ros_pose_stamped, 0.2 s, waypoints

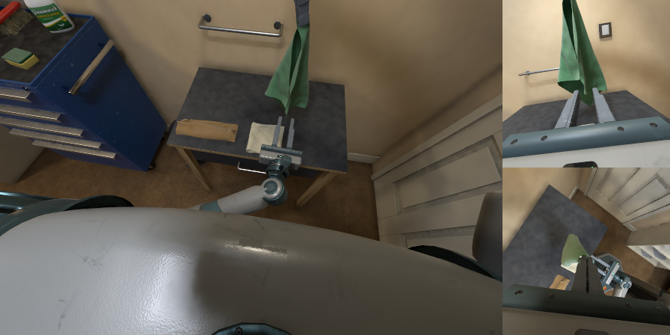R 631 -34 1218, -9 -30 -95, -91 -36 20, 2. L 540 -47 948, 100 -6 1, -6 -100 0, 31. Base. Camera 115 9 1472, 41 6 -91, 15 -99 0
right_pose: {position: {x: 0.6310, y: -0.0341, z: 1.2183}, orientation: {x: 0.823, y: -0.546, z: 0.046, w: 0.150}}
right_gripper: {position: 0.0018}
left_pose: {position: {x: 0.5402, y: -0.0474, z: 0.9476}, orientation: {x: 0.705, y: -0.022, z: 0.709, w: 0.019}}
left_gripper: {position: 0.0309}
base: {forward: 0.0000, left: 0.0000, turn_left: 0.000}

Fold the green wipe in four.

right_pose: {position: {x: 0.6310, y: -0.0340, z: 1.2184}, orientation: {x: 0.822, y: -0.547, z: 0.046, w: 0.150}}
right_gripper: {position: 0.0000}
left_pose: {position: {x: 0.5578, y: -0.0479, z: 0.9480}, orientation: {x: 0.705, y: -0.022, z: 0.708, w: 0.019}}
